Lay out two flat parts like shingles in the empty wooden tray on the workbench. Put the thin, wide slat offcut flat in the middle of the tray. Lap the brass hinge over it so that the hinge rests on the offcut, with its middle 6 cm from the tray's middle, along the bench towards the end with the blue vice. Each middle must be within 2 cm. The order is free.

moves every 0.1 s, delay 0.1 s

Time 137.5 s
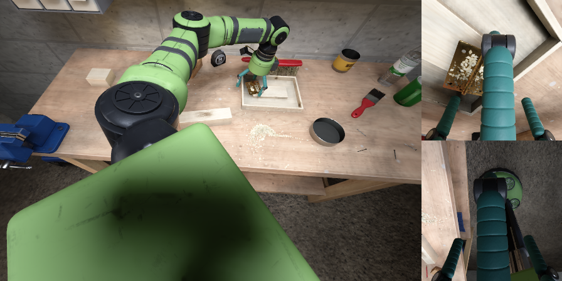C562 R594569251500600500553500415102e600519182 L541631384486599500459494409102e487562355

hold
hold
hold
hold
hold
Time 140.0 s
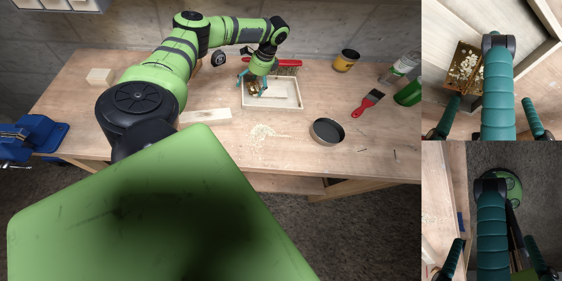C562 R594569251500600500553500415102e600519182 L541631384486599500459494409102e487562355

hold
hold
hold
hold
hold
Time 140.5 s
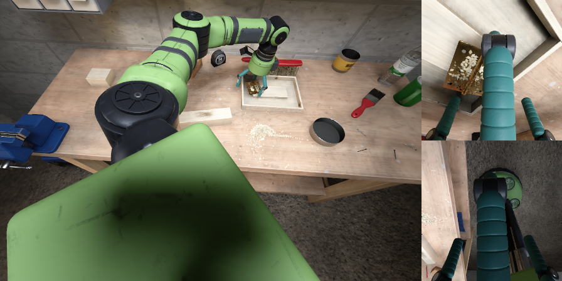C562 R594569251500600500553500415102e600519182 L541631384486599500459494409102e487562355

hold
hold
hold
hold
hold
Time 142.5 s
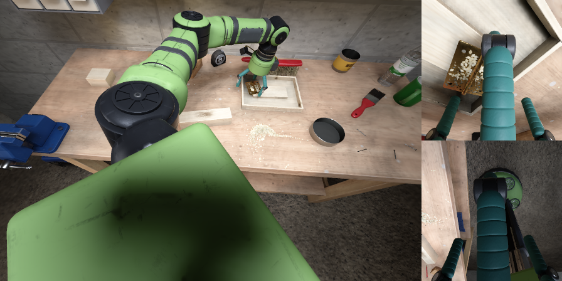C562 R594569251500600500553500415102e600519182 L541631384486599500459494409102e487562355

hold
hold
hold
hold
hold
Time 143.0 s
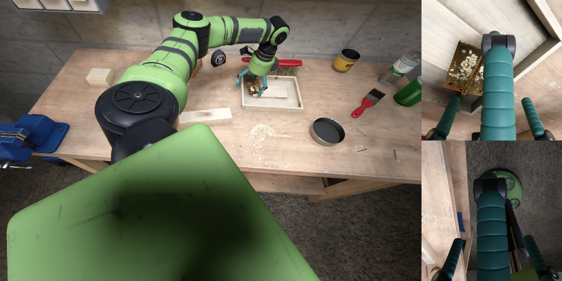C562 R594569251500600500553500415102e600519182 L541631384486599500459494409102e487562355

hold
hold
hold
hold
hold
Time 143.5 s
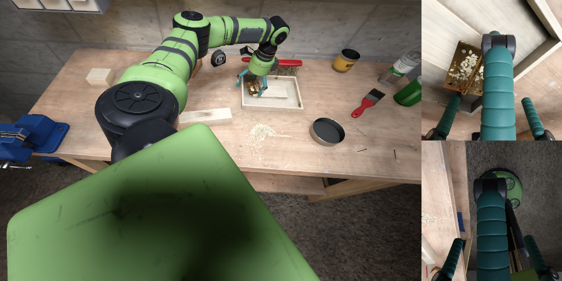C562 R594569251500600500553500415102e600519182 L541631384486599500459494409102e487562355

hold
hold
hold
hold
hold
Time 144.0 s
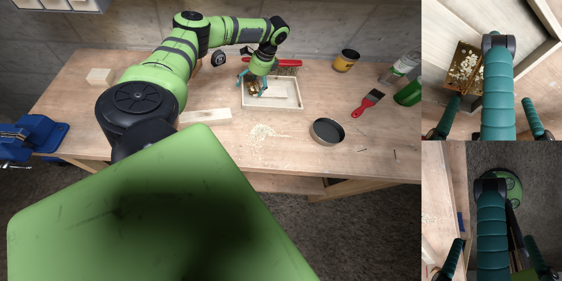C562 R594569251500600500553500415102e600519182 L541631384486599500459494409102e487562355

hold
hold
L503494500
L508488499501500499460
L522485499505499494460
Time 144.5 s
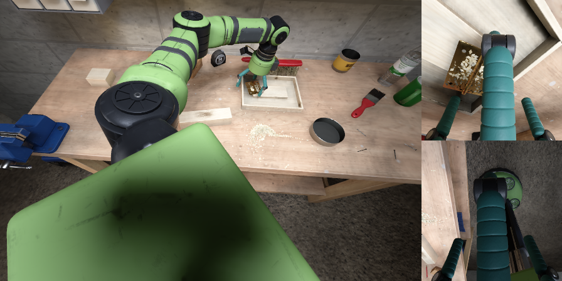C562 R593569251500600500553500415102e600519182 L542630384486599500459494409102e487562355

L535488498510498490460
L546493499513497487460
L549498499514496486476
L547504499514496487500
L541510499512497488500
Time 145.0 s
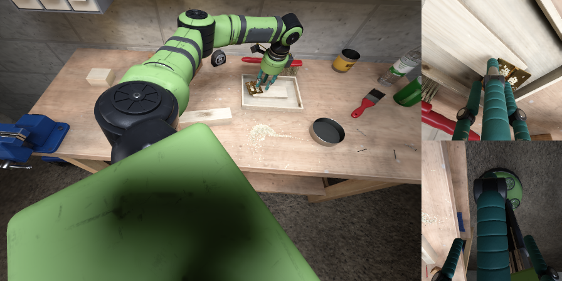C562 R594569251500600500553500415102e600519182 L557626384500599514463513408034e490561355

L528513499508498492500
L515514500
L505512500502500498500
L501509500
L501506499
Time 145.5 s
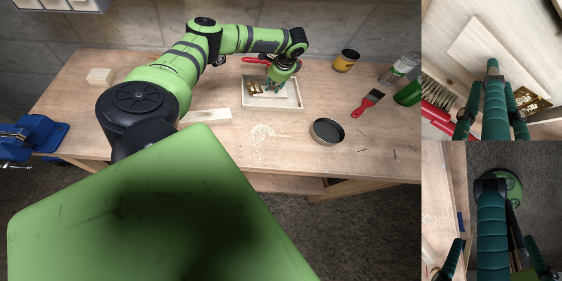C562 R593569251500600500553500415102e600519182 L566630383508597523466524409034e494564353

L502506497
L503506496
L504506495
L504506494
L503506494
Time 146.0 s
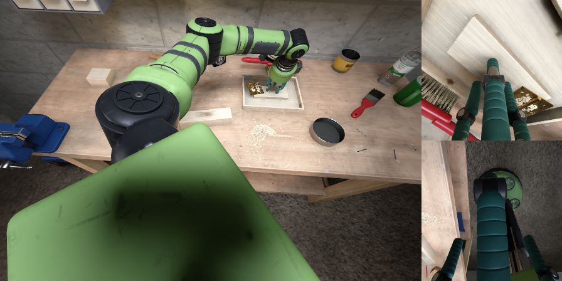C562 R594569251500600500553500415102e600519182 L567631383509597524466525409034e495564354

L502506495
hold
hold
hold
hold
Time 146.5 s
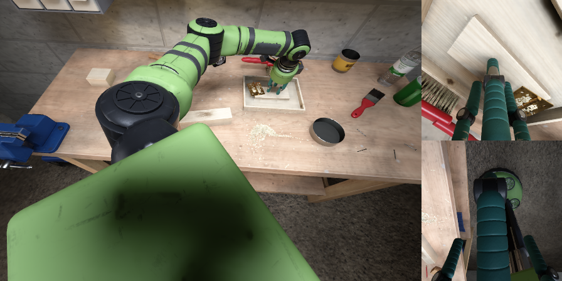C562 R594569251500600500553500415102e600519182 L568631382509597524466525409034e495564353

hold
hold
hold
hold
hold
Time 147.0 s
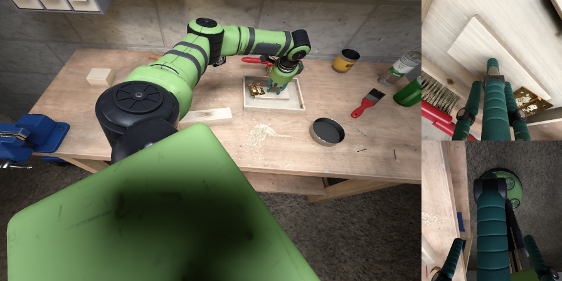C562 R594569251500600500553500415102e600519182 L568631382509597524466525409034e495564353

hold
hold
L500506499
hold
hold
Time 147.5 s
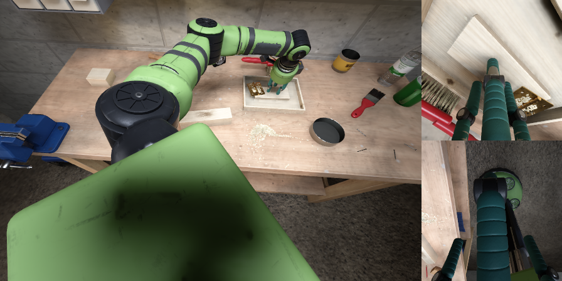C562 R594569251500600500553500415102e600519182 L568631382509597524466525409034e495564353

hold
hold
hold
hold
hold
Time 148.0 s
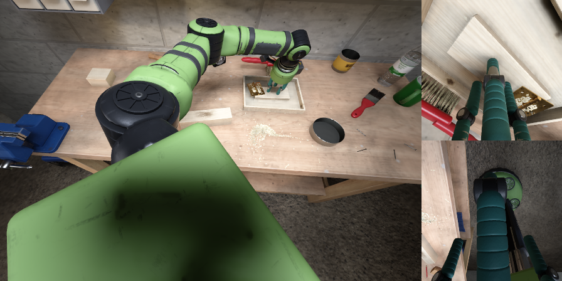C562 R594569251500600500553500415102e600519182 L568631382509597524466525409034e495564353

hold
hold
hold
hold
hold
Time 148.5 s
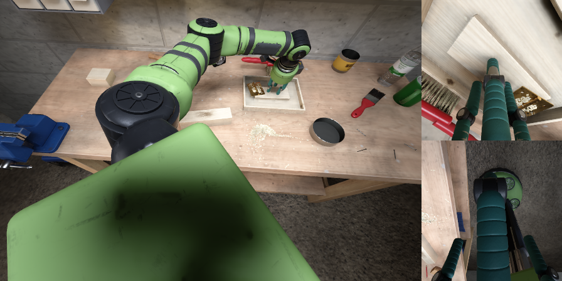C562 R594569251500600500553500415102e600519182 L568631382509597524466525409034e495564353

hold
hold
hold
hold
hold
